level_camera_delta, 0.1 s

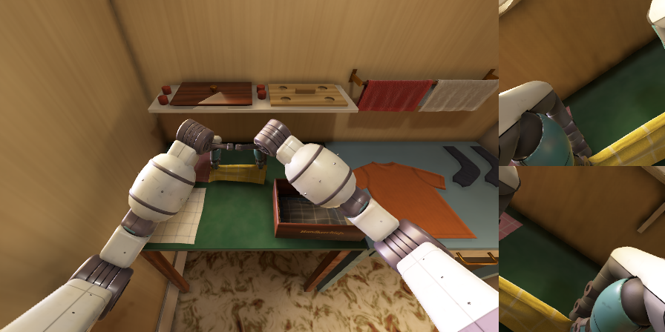R 46 562 566, 0 100 2, 0 -2 100, 0, tips 21 46 154, 31 61 155, 6 60 154. L -137 562 569, -1 100 1, 0 1 -100, 0, tips 20 -42 154, 26 -60 154, 6 -60 153. Base. Head 0 46. Camera 683, 0 72 70, 100 0 0

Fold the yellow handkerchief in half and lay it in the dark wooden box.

R500500501500500500501t503530488i498482492m501493496 L500500500500500500500t504470489i503517493m500506497 B500500500
